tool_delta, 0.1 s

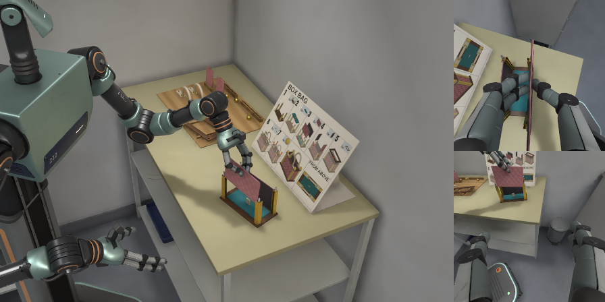R -205 1035 891, 68 50 53, 62 0 -79, 126, tips 0 -75 146, 12 74 147, -12 74 147. L 64 1059 1235, 40 83 -39, -74 5 -67, 0, tips 0 10 146, 12 -7 147, -12 -6 147. Base. Camera 1251, 1 62 78, 100 -1 0

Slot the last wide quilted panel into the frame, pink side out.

R500500500500500500500 L499500502t500494498i500504499m500504499 B500500500
